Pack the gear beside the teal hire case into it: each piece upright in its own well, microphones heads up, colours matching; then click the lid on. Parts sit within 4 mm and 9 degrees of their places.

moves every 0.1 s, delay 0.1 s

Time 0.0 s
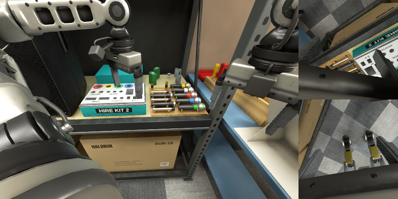C535 R552553301500600500573500431110e589509240 L478554336500600500427500569110e410506316 E543535

hold
R501500497501500499500
R503499493502500497500
R508499483504500495500
R513500471505499492500
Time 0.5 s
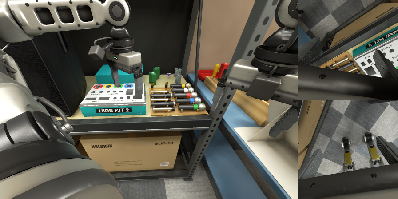C535 R554553297504600503573499431110e592508237 L479554336500600500427500569110e410506316 E543535

R516500462506499491500
R517500457506499491500
R517501454504499494500
R516500452
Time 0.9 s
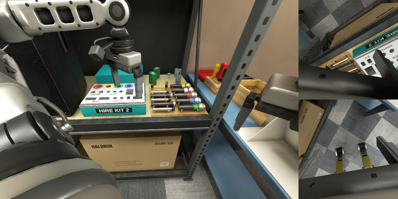C535 R561553279517598512573496432110e602506220 L479554337500600500427500569110e410506316 E543535

R514498450498501502500e517502455
R512496449495501505500e514503453
R508494452493501508500
R505493456492501510500
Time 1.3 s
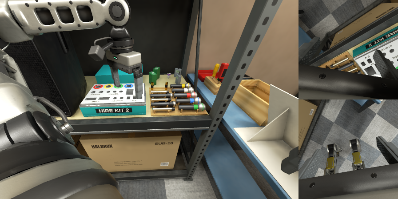C535 R566551257510599507573498432110e608508200 L479554337500600500427500569110e410506316 E543535

R502494466493500509500
R500496477495500507500
R500498488
R500499496
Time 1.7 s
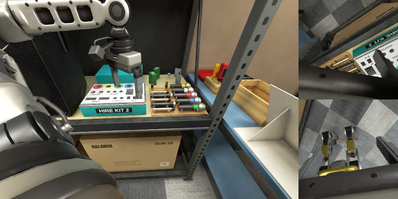C535 R566550246500600501573500431110e610511190 L479554337500600500427500569110e410506316 E543535

hold
hold
hold
hold
L502500503501500499500
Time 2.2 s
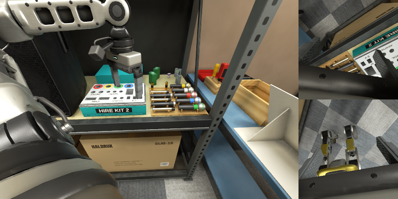C535 R566549246500600500573500431110e610511191 L479554336500600500427500569110e410506316 E543535

L504501507502499496500
L507501512503499494500e497506501
L509501517505499492500e497505500
L512501522507499490500e496507500
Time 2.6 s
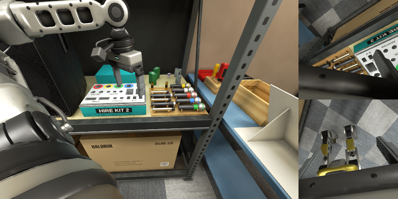C535 R566550246500600500573500431110e610511191 L481554342508600505427503568110e409508316 E543535

L514501527509499488500e495511501
L515499531510499486500e495513501
L516497535512499485500e495515502
L517494540514499484500e495516502
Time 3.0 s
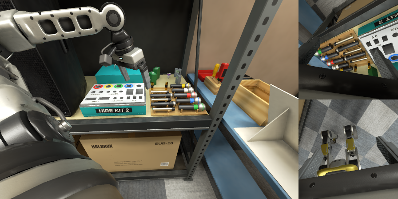C535 R566550246500600500573500431110e610511191 L487554353526595517427507568110e407512317 E543535

L518491543516500483500e496518503
L519489545518500483500e497519504
L518485547520501483500e498521505
L518482546522502483500
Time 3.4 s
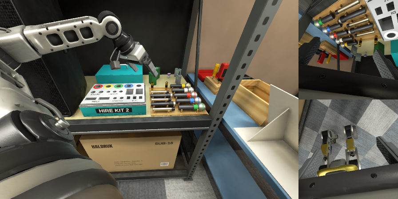C535 R566549246500600500573500431110e610511191 L495550372548578539429509570110e406519318 E543535

L518479544524503483500
L519476542526504483500e502524507
L520474537528505485500e506525509
L521473531529506486500e508523510
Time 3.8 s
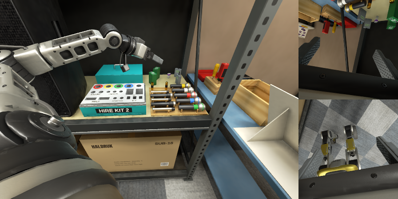C535 R566549246500600500573500431110e610511191 L503540391567545559434499575110e406529321 E543535

L523472523530507487500e510522511
L526472515532509489500e513521512
L530474506534511491500e518519514
L534477496535512494500e520518514
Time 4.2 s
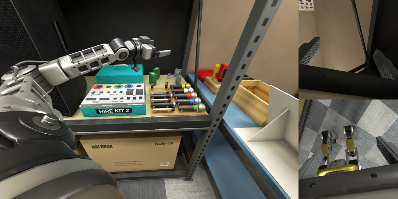C535 R566550246500600500573500431110e610511191 L516528400581498559443470577110e413542327 E543535

L539482486536514496500e524516515
L545489477537516499500
L550499467537518502500
L551508458537520505500
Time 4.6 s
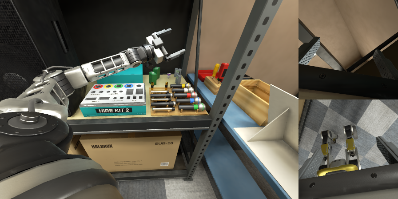C535 R566549246500600500573500431110e610511191 L535523390591471528460431560110e426547334 E543535

L550517452537522509500e535498515
L546526449537523512500e535490514
L539534449536524515500e534486512
L530541452535525518500e534483510
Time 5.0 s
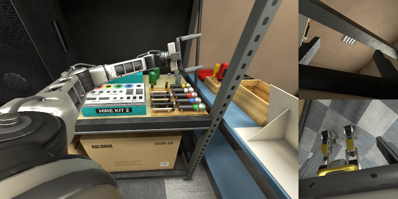C535 R566550246500600500573500431110e610511191 L554532371597481485485405527110e438546339 E543535

L519546459533525520500e532478508
L507549469532525523500e530476505
L496547481531523525500e530474503
L487543494529520526500e527474501
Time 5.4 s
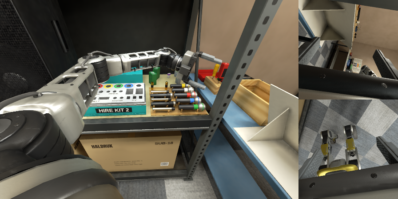C535 R566549246500600500573500431110e610511191 L560552355583528451518405475110e452537343 E543535

L478537505527518526500e525473499
L471528514525515527500
L467518521523512527500
L466508524520509525500
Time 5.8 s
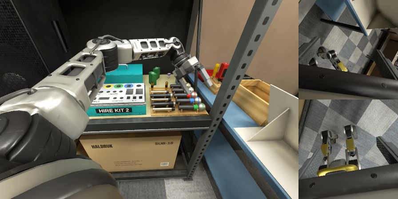C535 R566550246500600500573500431110e610511191 L548567360544579457541440431110e464523342 E543535

L466500526518506524500e514476493
L467493526516504522500e513476492
L469489523514503519500
L473487519511501516500
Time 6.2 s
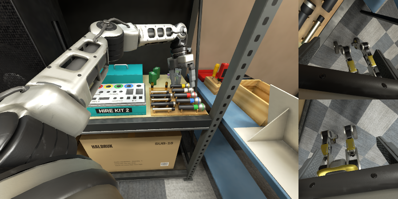C535 R566550246500600500573500431110e610511191 L533565371512597478550475417110e469514339 E543535

L478487516509500513500
L483489512507500510500
L489492508505499507500
L495495504502500504500
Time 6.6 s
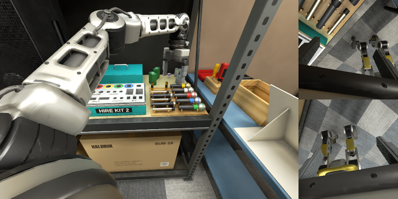C535 R566550246500600500573500431110e610511191 L525560377496599489553492415110e471510337 E543535

L498498501
L499500500500500500500
hold
hold
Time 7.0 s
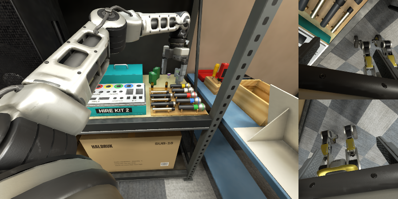C535 R566550246500600500573500431110e610511191 L524559377495599489553494415110e472509337 E543535

R500499500
R500494500e500494500 L501495500e501493499
R500486500e500485500 L500486500e501484499
R500480500e500479500 L500478500e501479500
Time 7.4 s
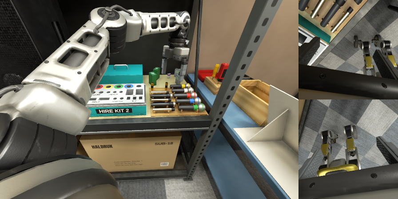C535 R566549246500600500573500431110e610512190 L524559377495599489553493415110e472510337 E543535

R500476500e500477500 L500476500e501478500
R500476500e500477500 L500477500e501478500
R500479500e500479500 L500479500e500479500
R500485500e501483500 L500485500e499482501
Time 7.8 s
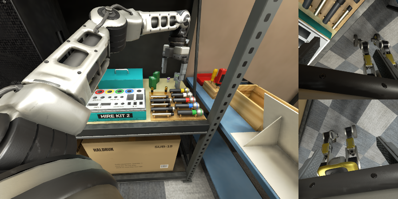C535 R566548246500600500573500431110e609511190 L524558377495599489553493415110e472509337 E543535

Re501492500 L500494500
hold
hold
hold
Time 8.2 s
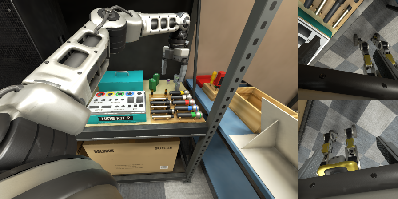C535 R566550246500600500573500431110e610511190 L524560377495599489553493415110e472509337 E543535

hold
B500500501
B500500511
B500500528
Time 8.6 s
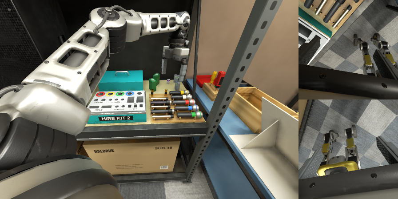C535 R566550246500600500573500431110e610511190 L524560377495599489553494415110e472509337 E543535

B500500542
L498500501 B500500545
B500500535
B500500517
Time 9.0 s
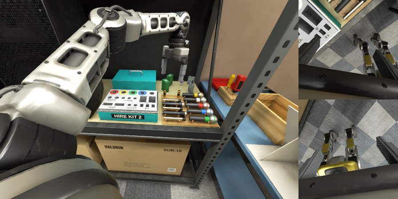C535 R566550246500600500573500431110e609511189 L524560377495599489553493415110e473509337 E543535

L502500499 B505500503
L502500499 B515500498
B527500499
B537500500
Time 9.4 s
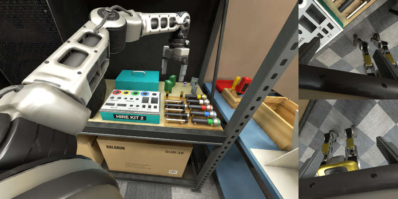C535 R566550246500600501573500431110e610511191 L525559377495599490553494415110e472509337 E543535

B546500500
B554500500
B560500500
B563500500
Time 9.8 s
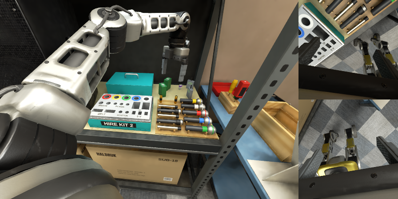C535 R566550246500600501573500431110e610511191 L525559377495599489553494415110e472509337 E543535

B564500500
B563500500
B561500500
B556500500
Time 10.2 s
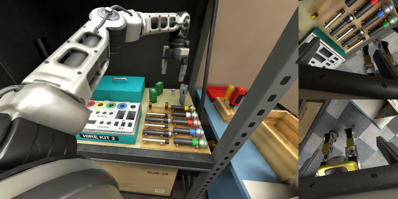C535 R566550246500600500573500431110e610511190 L524560377495599489553493415110e472509337 E543535

B550500500
B541500500
B532500500
R499499499500500500500 B521500500
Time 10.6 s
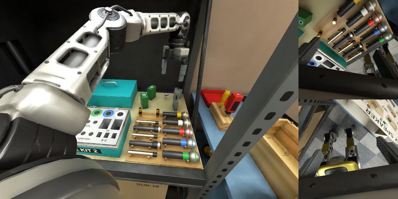C535 R566550246500600500573500431110e609511190 L524560377495599489553493415110e471509337 E543535

B510500500
hold
hold
hold
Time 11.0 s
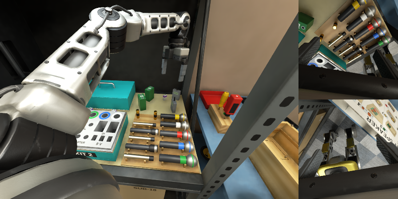C535 R566549246500600500573500431110e610511191 L525559377495599489553493415110e472509337 E543535

hold
hold
hold
L501503496500502501500
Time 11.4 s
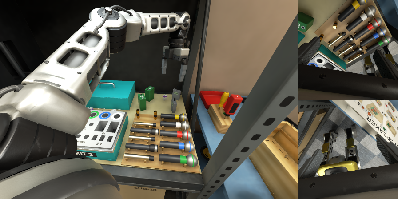C535 R566550246500600500573500431110e610511191 L524560377495599489553493415110e472509337 E543535

L502509492500505502460
L504521486500509504460
L506532480500512506460
L509541479500514508476
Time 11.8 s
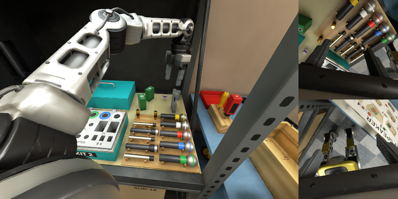C535 R566549246500600500573500431110e610511191 L526566372489599490544496410062e472510337 E543535

L511546481500516508500
L512548484499517508500
L513548488499516508500
L516548492500516508500
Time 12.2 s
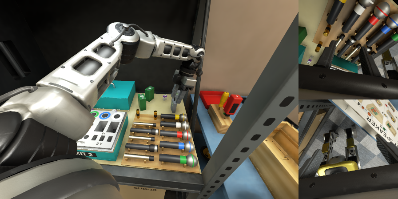C535 R566549246500600500573500431110e610511191 L531587364475597494521499402048e479517338 E543535

L517548494500516508500
L517545495500515507500
L516539497500514506500
L512527498500510505500
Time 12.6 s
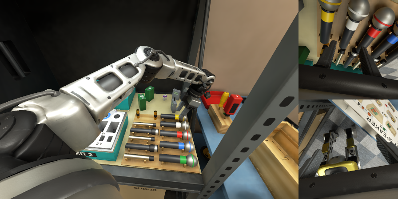C535 R566549246500600500573500431110e610511191 L539609362462592502495500400048e498534332 E543535

L508515498500506503500
L504506500501503501500
hold
L500500500
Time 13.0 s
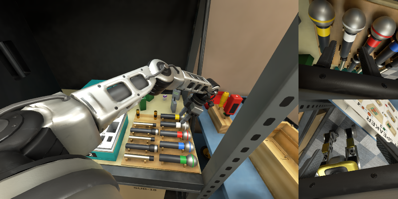C535 R566550246500600500573500431110e610511191 L541613361459591505489500401048e503538329 E543535

hold
L499502500
L496510500
L491520500
L488527500499500499500
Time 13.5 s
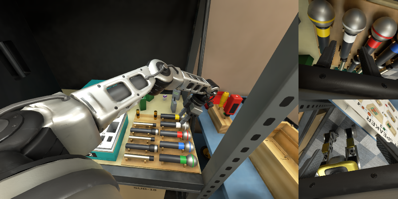C535 R566550246500600500573500431110e610511191 L540616361459591505489500401048e501540330 E543535

L488528501e489519506
L491521501
L494513501
L497506500
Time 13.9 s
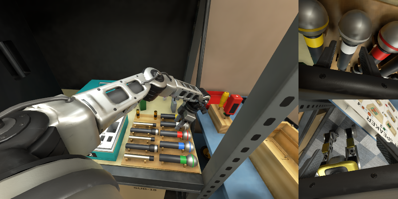C535 R566549246500600500573500431110e610511190 L535627362460592504489499401048e498546331 E543535

hold
hold
L500499500500500500460
L500500500500500500460
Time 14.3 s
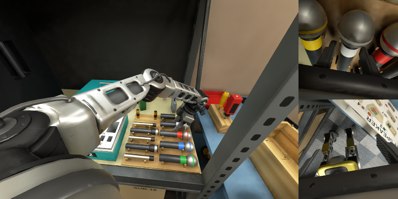C535 R566549246500600500573500431110e610511191 L534628362460592504489500401048e498546331 E543535

L500500500500500500467
hold
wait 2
L500497500
L501493500
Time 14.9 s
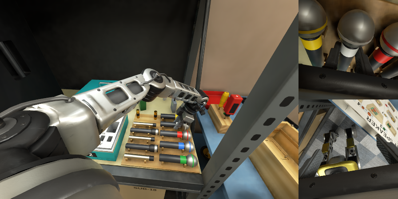C535 R566549246500600500573500431110e610511191 L534628361460592504489499401030e498546331 E543535

L501485500501500499500
L500478500500500496500
L500471501499500490500
L499468501499500484500
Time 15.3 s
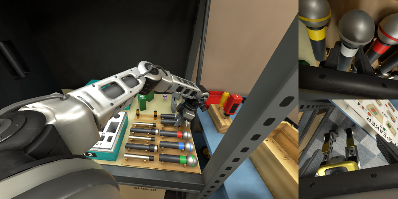C535 R566549246500600500573500431110e610511191 L534619362467594504489500401030e491538336 E543535

L496467501498500481500
L492467502498500481500
L488469502498500481500
L484471502498500482500
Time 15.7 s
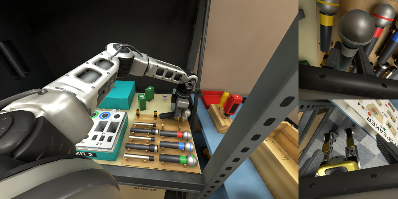C535 R566550246500600500573500431110e610511190 L531605362496600502489502401030e467528342 E543535

L479473503497499482500
L475475503497498481500
L472478504498498481500
L469480504498498482500
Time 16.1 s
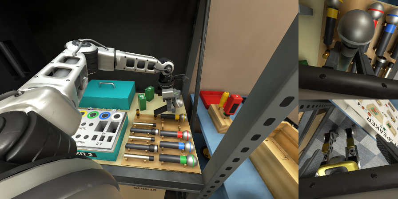C535 R566549246500600500573500431110e610511190 L522595364522598499491501400030e447527341 E543535

L466484504498497482500
L464486504498496482500
L461488503498495482500
L459490503499494482500
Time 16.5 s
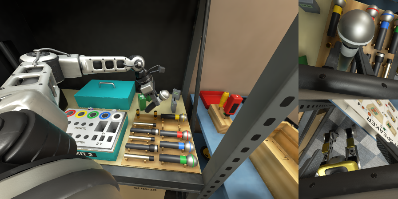C535 R566549246500600500573500431110e610511190 L505587366551586499498500400030e415534329 E543535

L458493503499494483500
L456494503500493483500
L454496503501492483500e466519455
L453498502501491483500e472521455
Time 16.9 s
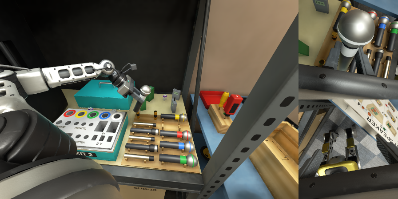C535 R566549246500600500573500431110e610511190 L487585367570572505507500400030e401539315 E543535

L453500502502491484500e478523455
L452503500503491485500
L456504497503491485500
L461505495503491487500
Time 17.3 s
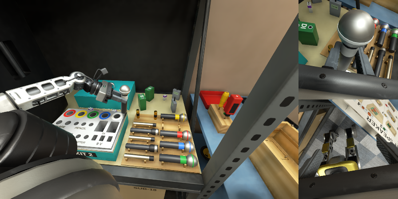C535 R566549246500600500573500431110e610511190 L466585367584552518521500402030e390549295 E543535

L474504494503494491500
L486503493502497495500
L495501496501498498500
hold
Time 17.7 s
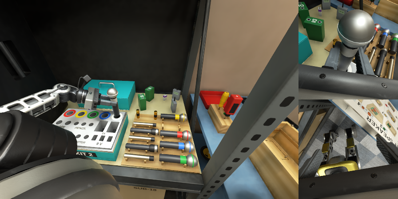C535 R566549246500600500573500431110e610511191 L456587365587540527530500404030e388557281 E543535

hold
L500501500
L499504500500500499500
L500507500
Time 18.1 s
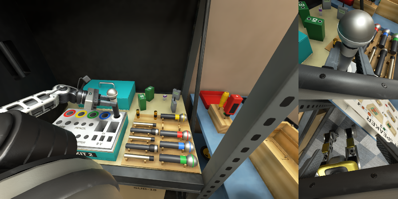C535 R566549246500600500573500431110e610511191 L456588365587540527530500405030e388557281 E543535

L500511499
L500519499e504511501
L500527500
L500531500
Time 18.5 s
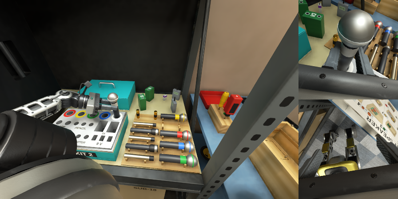C535 R566549246500600500573500431110e610511191 L456595365588540527530500405030e389560281 E543535

L500530500
L500521500
L499512500
L499505499
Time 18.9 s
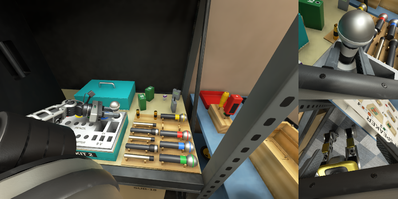C535 R566550246500600500573500431110e610511190 L456606365588540527530500405030e392565282 E543535

hold
L500499500
hold
L501500500500500500510
L501500500500500500508
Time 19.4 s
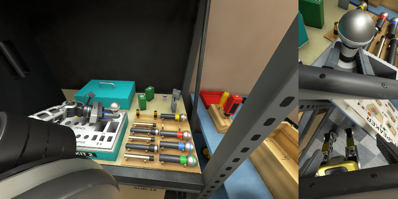C535 R566550246500600500573500431110e610511191 L456607365588540527530500405030e392566282 E543535

L499499500
L496496499
L493491498
L487482495
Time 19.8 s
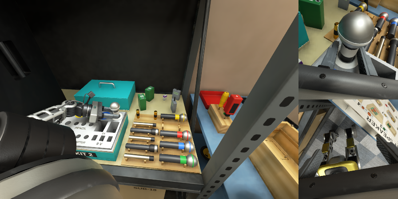C535 R566550246500600500573500431110e610511191 L456606365588540527530500405038e391565282 E543535

L481474494
L479471499498498502500
L480470506495496504505e493481497
L483472516493493507500
